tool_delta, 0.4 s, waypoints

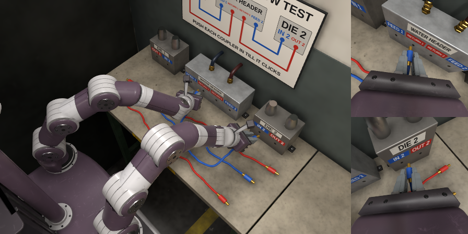R 243 1026 587, 67 66 34, 44 1 -90, 17. L 41 1023 794, 30 62 73, 93 0 -38, 17. Base. Camera 1117, -3 83 56, 100 4 0

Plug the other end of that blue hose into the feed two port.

R496499506514498488483 L480558487482500514484 B500500500
